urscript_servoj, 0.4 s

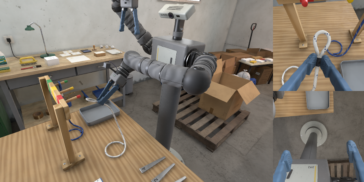R joints 144 29 -90 98 -89 136 -164, 327 -94 507, 0 0 -100, 17 -99 0, 124. L joints 97 34 -93 119 -161 103 44, 598 98 220, 71 1 -71, -13 -98 -15, 10. Camera 808 716 627, -49 -73 -48, -84 55 3
servoj([2.5093, 0.5100, -1.5734, 1.7095, -1.5599, 2.3768, -2.8613]) # right
rq_move(0) # right
servoj([1.7002, 0.6002, -1.6277, 2.0732, -2.8138, 1.7937, 0.7711]) # left
rq_move(235) # left

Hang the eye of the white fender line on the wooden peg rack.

servoj([2.5086, 0.5100, -1.5724, 1.7099, -1.5595, 2.3753, -2.8595]) # right
servoj([2.1142, 0.2423, -2.1158, 2.0475, -2.8684, 1.6494, 1.5062]) # left
rq_move(255) # left
